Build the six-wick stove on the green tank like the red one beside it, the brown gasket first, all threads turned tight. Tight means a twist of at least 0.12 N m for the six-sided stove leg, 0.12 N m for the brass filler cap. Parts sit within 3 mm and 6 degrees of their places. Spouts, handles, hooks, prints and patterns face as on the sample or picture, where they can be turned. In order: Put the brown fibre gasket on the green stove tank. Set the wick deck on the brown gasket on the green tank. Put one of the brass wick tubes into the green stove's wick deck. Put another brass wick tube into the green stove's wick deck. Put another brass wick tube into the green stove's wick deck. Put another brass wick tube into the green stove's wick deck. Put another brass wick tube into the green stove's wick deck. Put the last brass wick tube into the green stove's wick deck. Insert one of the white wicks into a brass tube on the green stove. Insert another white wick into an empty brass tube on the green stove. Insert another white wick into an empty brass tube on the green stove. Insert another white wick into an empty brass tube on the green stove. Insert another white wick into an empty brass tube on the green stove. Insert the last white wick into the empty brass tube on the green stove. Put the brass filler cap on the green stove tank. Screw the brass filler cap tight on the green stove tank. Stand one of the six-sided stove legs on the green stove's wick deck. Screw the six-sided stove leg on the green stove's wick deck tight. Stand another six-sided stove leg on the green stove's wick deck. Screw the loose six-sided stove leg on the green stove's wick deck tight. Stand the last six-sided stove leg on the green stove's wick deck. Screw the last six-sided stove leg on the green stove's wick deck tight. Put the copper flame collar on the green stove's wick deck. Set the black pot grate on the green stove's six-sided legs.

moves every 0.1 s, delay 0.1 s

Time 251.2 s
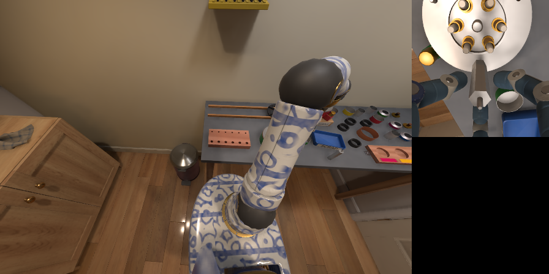C556 R609639348501600500571499570033t500476646i521512647m479512646e547544304

R500500500499443500500
R501500499500444500500
R500499499500444500500
R500500500500444500500
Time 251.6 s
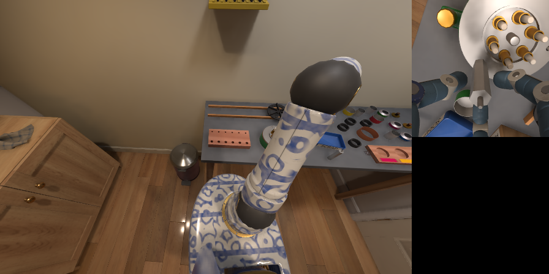C556 R609639348500600500497500600033t500476646i521512647m479512646e551543300

R500500501499443499500e504499495
R500500500499447499500t500504500i495498500m504498500
R500499500500454500500
R500499500500466500500t500504500i495497500m504497500
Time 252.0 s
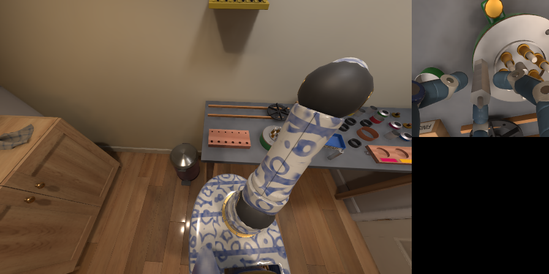C556 R609639348501600500427501568030t500477646i520512647m480512647e554542298

R500500500500480500500t500504500i495497500m504497500
R499500500500491500500t500504500i496497500m504497500
R500500500500496500500t500504500m504498500
Rt500503499i495497498m505498498
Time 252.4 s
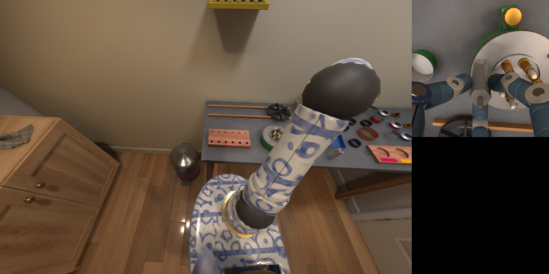C556 R608639348500600500411500547019t500482646i515509647m485508647e555542297

Rt500509496i486492492m513493493
Rt500511494i483490490m515491491
Ri485491491m513492492
Rt500509495
R500499500500502500500t500515492i478487485m519489487
R500499500500505500500t500519489i473485480m524486482
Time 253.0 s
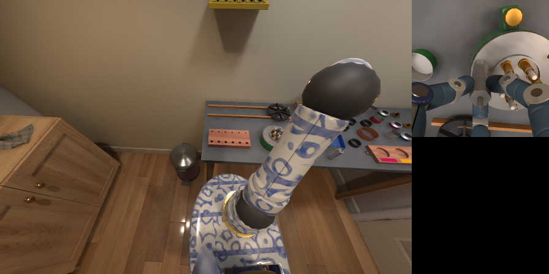C556 R609639348500600500411500546014t500485645i513508646m488507645e555542297

R500500500500514500500t500520488m525486481
R500500500500526500500i473485480
R500500500500539500500
R500501500501550500500t500521488i472484478m526485480
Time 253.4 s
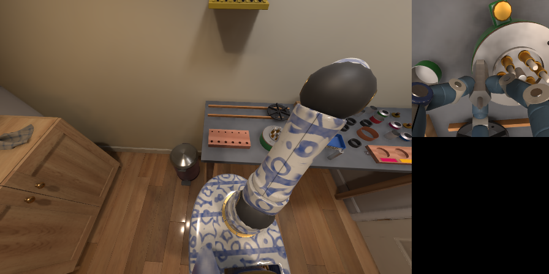C556 R609640348501600500427501569013t500485645i513507646m488507645e554542297

R500501500501557500500t500524486i469482474m529483476
R500501500500559501500t500526483i466480470m532481472e491503510
R500501500500559501500t500527482i465479468m534481470
R500501500500559500500
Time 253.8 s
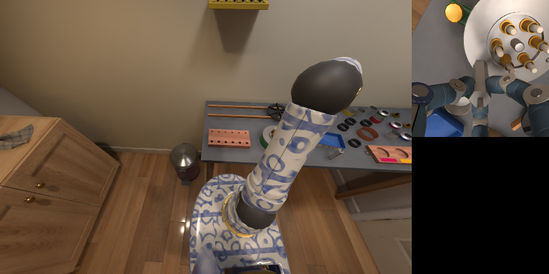C556 R609640348500600500501500600012t500486645i512507645m488507645e551543300

R500501500501559500500
R500501500501559500500
R500501500500553501500
R500501500500541501500e492505510
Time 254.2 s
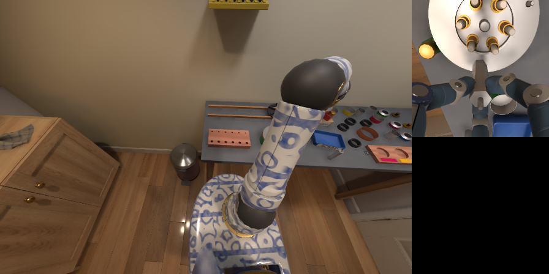C556 R609640348501600500576499565012t500486644i512507645m488507645e548544304

R500501500500533500500
R499501501500529500500
R500501501500528500500
R500501501501529500500
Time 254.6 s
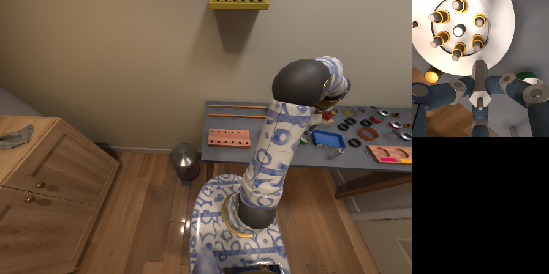C556 R609640348501600500598500522012t500486645i512507645m488507645e545545307

R500501501501529500500
R500501501500528500500
R500501501500528500500
R500501501500529500500
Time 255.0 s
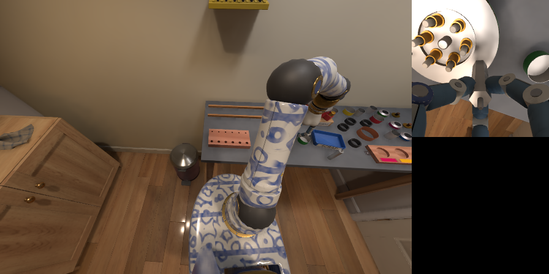C556 R609640348501600500598499480012t500486645i512507645m488507645e543547310

R500501501500529501500
R500501501500529501500
R500501501501528500500
R500501501500528500500e492506509
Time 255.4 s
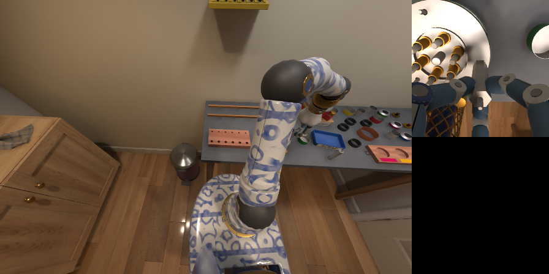C556 R609640348500600500581500442012t500486644i512507645m488507645e541548312

R500501501500529500500
R500501501500529500500
R500501501501529500500
R500501501500529500500
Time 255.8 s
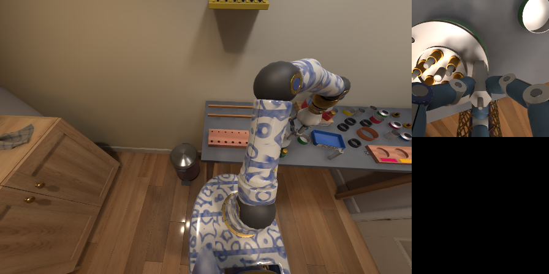C556 R609640348501600500550500413012t500486644i512507645m488507645e538551316

R500501501500528500500
R500501501500528500500
R500501501500528501500
R500501501501529501500e494510510
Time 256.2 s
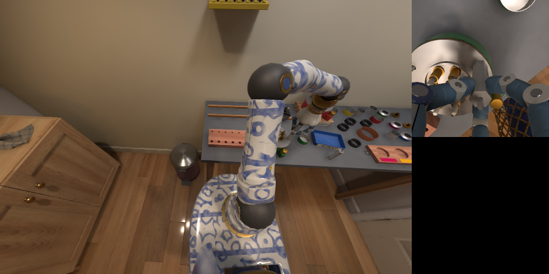C556 R609640348501600500510500401012t500486644i512507646m488507645e536553319

R500501501501529500500
R500501501500529500500
R500501501500528500500
R500501501500528500500
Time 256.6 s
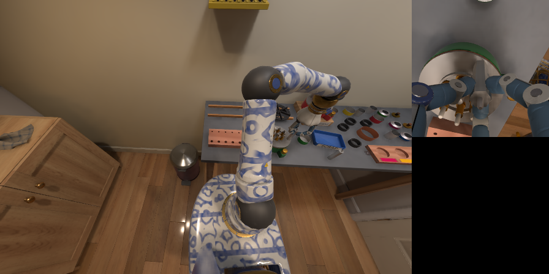C556 R609640348501600500468500405012t500486644i512507645m488507645e533557323

R500501501500529500500
R500501501500529501500
R500501500500529501500
R500501500500529500500
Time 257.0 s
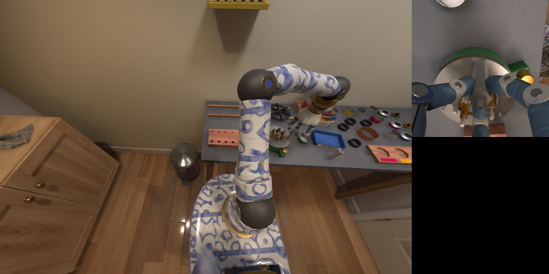C556 R609640348500600500432500426012t500486644i512507645m488507645e532561326

R500501500500522500500
R500501501500511500500
hold
hold
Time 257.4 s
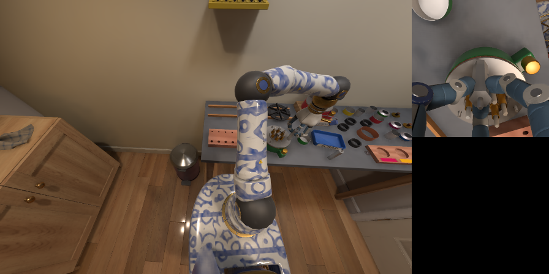C556 R609640348501600500415500447012t500486644i512507646m488507645e531563328

Rt500521487i471483477m526484479
R500501500t500507496i489494494m510494494
Rt500499500i500500501m500500501
Rt500499500i501501500m499501500
Rt500499500i501501500m499501500
Rt500498499i501501499m499501499
Rt500494500i505503499m494503500
Rt500492501i507504500m492504501
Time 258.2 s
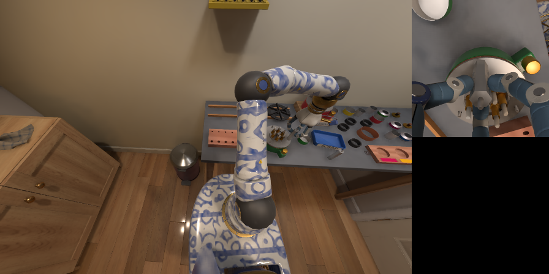C556 R609640348501600500416500446018t500483645i515509646m486508645e531563328

hold
Rt500497502i503502501m496502501
hold
hold
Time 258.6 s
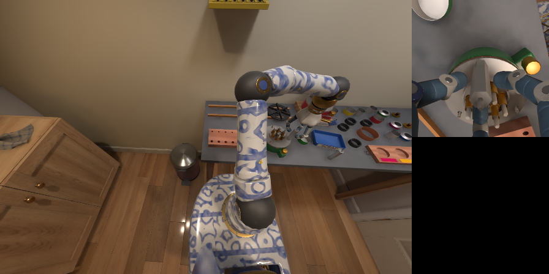C556 R609640348501600500416500446033t500475647i521513646m479512646e531563328

R500500500500498500500
R500500500500495500500
R500500500500491500500
R500500500500480500500
R500499500500468500500e504491493
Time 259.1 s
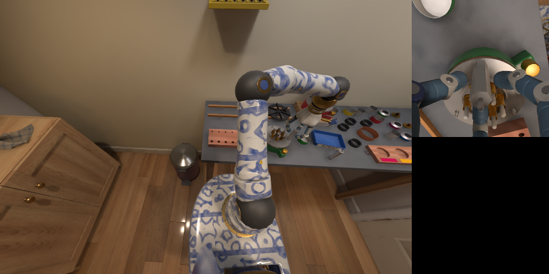C556 R609640348501600500420500440033t500475647i521513647m479512646e531563327

R500499500500456500500
R500499500500449500500
R500499500500445500500
R501499499500444499500e508486486
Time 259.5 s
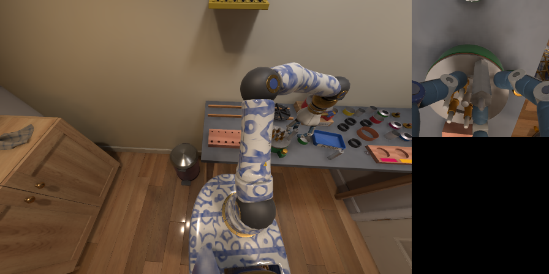C556 R609640348500600500467500406033t500475647i521513647m479512646e534558323

R500499500500444499500
R500499500500444500500
R500499500500445500500
R500499500500445500500
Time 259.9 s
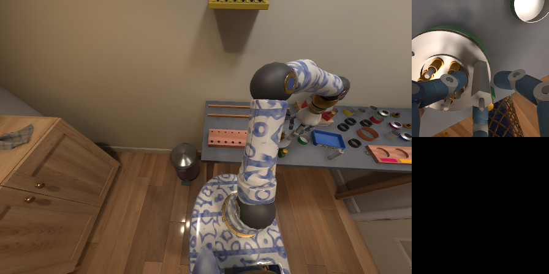C556 R609640348501600500547499411033t500475647i521513647m479512646e538552317

R500499500500444499500
R500499500500445499500
R500500500500445500500
R500500500499445500500t500503500i498498500m502499500
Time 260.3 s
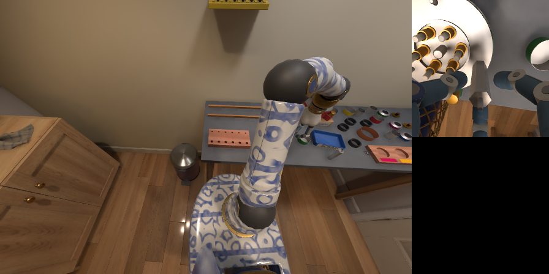C556 R609640348501600500596499472033t500475647i521513647m479512646e542547310

R501499500500451500500t500506500i496497500m507496500e507496492
R500499500500460500500i496497500m504498500
R500499500500474500500t500506500i495498500m504498500
R500500500500486500500t500505500i495498500m504498500
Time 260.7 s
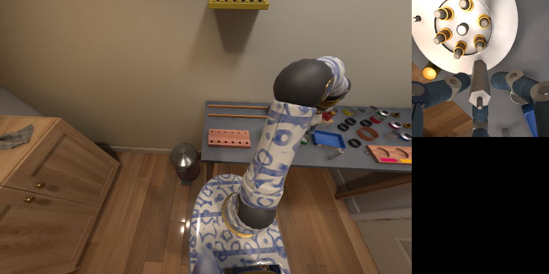C556 R609639348501600500591499542024t500480647i518510647m483510646e546545306

R500500499500494500500t500501500i499500500m501500500
R500500500500497500500t500508496i491495495m509495495
R500500500t500511494i487492492m513492492
Rt500508496i491495495m509495495
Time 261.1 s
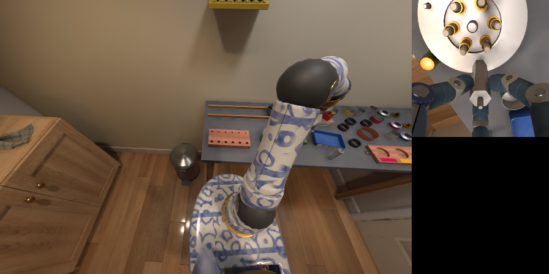C556 R609639348501600500584499554017t500484647i514509646m486509646e546544305

Rt500511495i489493494m512493493
Rt500515492i483490490m518489489
R500499500500501500500t500518490i479488486m522487485
R500499500500503500500t500520488i477486483m524485483
R500499500500508500500t500521488m524485482
R500499500500517500500i477486483
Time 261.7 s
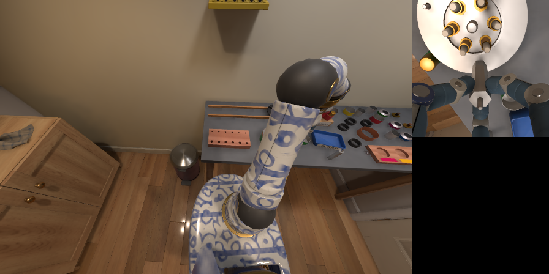C556 R609640348501600500585499553013t500485646i512507645m487508645e546545305

R500500500500525500500
R500500500500529500500
R500500500500530500500t500522486i475485481m526484480
R500500500500530500500t500525484i472483477m529482477
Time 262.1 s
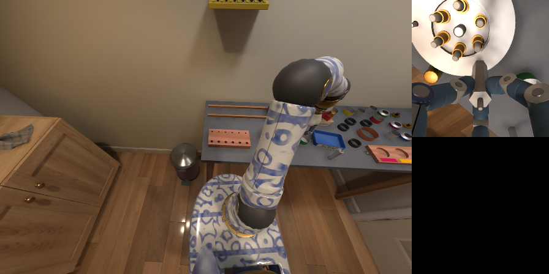C556 R609640348501600500597499523013t500486645i512507645m488508645e545545307

R500501500500530500500t500527481i469482473m532481472
R500501500500530500500t500528480i467481471m533480470
R500501500501530500500m533480471
R500501500501530500500t500528481
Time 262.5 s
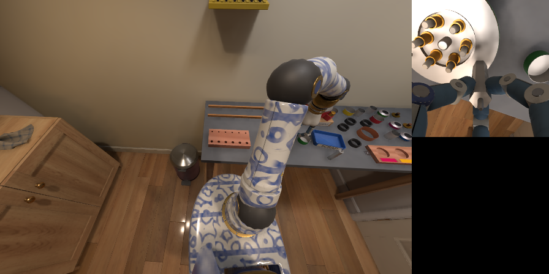C556 R609640348501600500598499479012t500486645i512507644m488508644e543547310

R500501500500529500500e493507510
R500501500500529501500
R500501500500530501500
R500501500500530500500
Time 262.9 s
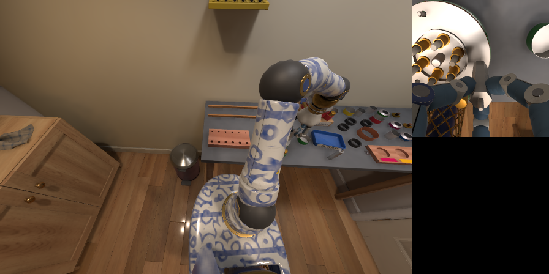C556 R609640348501600500580499440012t500486645i512508644m488508644e540549313

R500501500500530500500
R500501500500530500500
R500501500500530500500
R500501500500529500500
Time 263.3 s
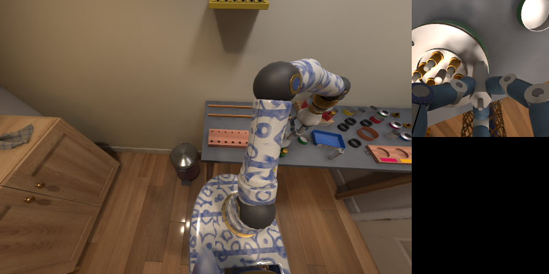C556 R609640348501600500546500411012t500486645i512507644m488508644e538551316

R500501500501529500500
R500501500500530500500e493509510
R500501500500530501500
R500501500500530501500
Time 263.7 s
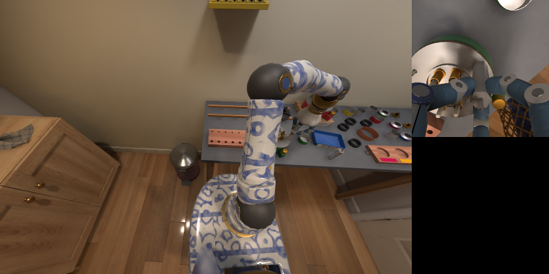C556 R609640348501600500505500400012t500486645i512507644m488508644e535554320

R500501500501530500500
R500501500500530500500
R499501500500530500500m532478470
R500501500500530500500e494511510
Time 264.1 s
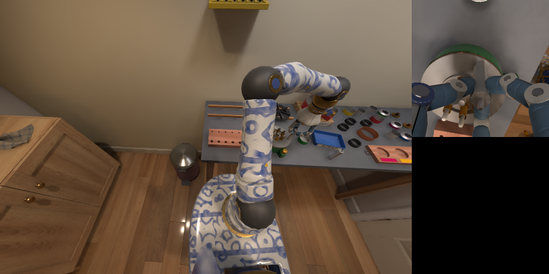C556 R609640348501600500461500408012t500486645i513507644m489508644e533558323

R500501500500530500500
R500501500500530501500
R500501500500528501500i465484471m530477471
R500501500500518500500
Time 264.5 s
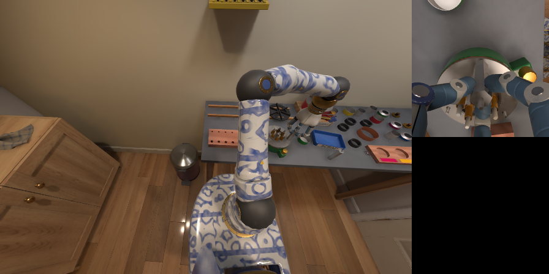C556 R609640348501600500426500433012t500486645i514505644m490509644e531562327

Rm527476472
hold
R500500500i463487470m526475472
hold
Ri462487470m526474472
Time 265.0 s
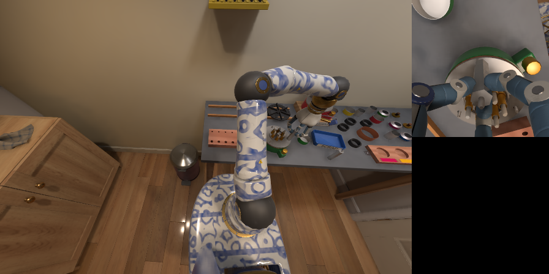C556 R608640348501600500417501445012t500486645i515505644m491510644e530563328

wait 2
Rt501525484i465486473m526477474
Rt500512494i482494491m513489491
Rt500499500i499500500m500500501
Ri500501500m499500500
Rt500499500i501501500m498500500
Rt500499499m498500499
hold
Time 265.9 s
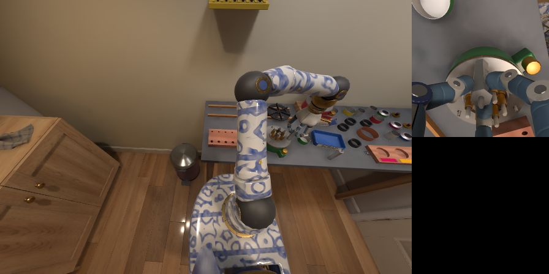C556 R608640348501600500417501445017t500484646i518506645m489511645e531563328

Rt500499499i500501499
hold
R500496500
R500491500
R500483500
R500475499
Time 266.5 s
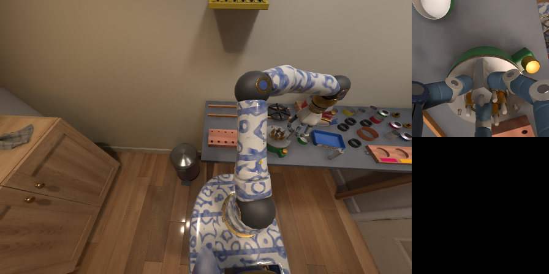C556 R609638348501600500416501445019t500482644i518507644m488511644e530563327

R503474498500496500500
R507477497500490500500t500498501i500502501m497500501
R515484495500480500500t500497502i500503502m495500502
R522491491500470500500t500495502i502504502m493501502
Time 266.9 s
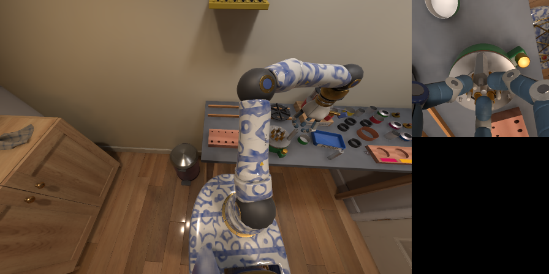C556 R610628348501600500420501440019t500482645i518507644m488511644e532559324

R526498489500464500500
R527501488500462500500i502502501m496501501
R528504489500461499500e526498494
R528506489500460499500t500499500e526500495
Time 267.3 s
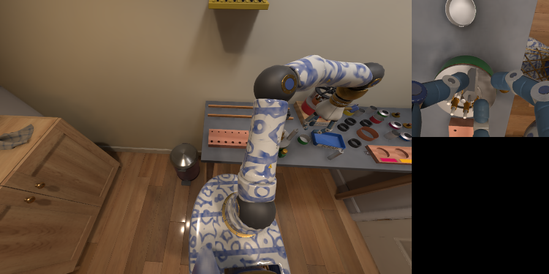C556 R620627344500600500458500409028t500477647i519511646m482512646e542555320

R528507489500460499500m499500500
R528507488500461499500
R528507488500461499500
R528507489500460500500
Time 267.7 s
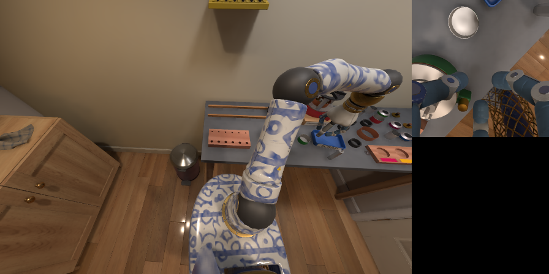C556 R632629339500600500514500401030t500477647i520511647m480512646e554556318

R528507489500461500500
R527508488500461499500
R527508488500461499500
R528508488500461499500
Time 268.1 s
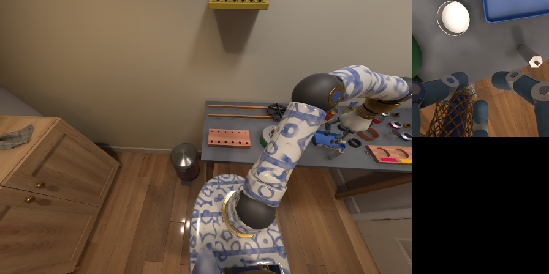C556 R643633334500600500566500425030t500477647i520511647m480512646e565557314

R528510489500461500500
R527511489500461500500
R526512489500463500500e524513494
R524513490501466499500
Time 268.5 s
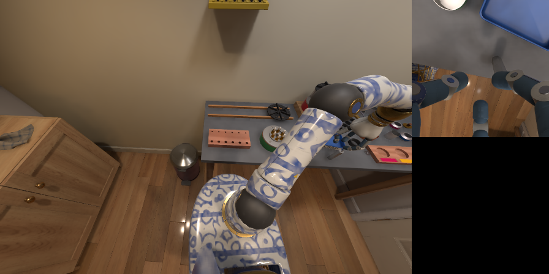C556 R655637329500600500596500472030t500477647i520511647m480512646e577561310

R517514494501476499500
R509512497500487499500
R503507499500494500500
R501502499500498500500
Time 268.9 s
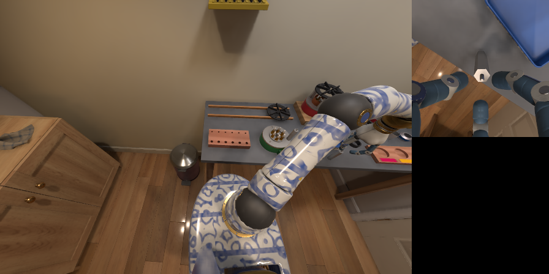C556 R662643327500600500600500508030t500477647i520511647m480512646e584566309

hold
hold
R499505501
R500511502
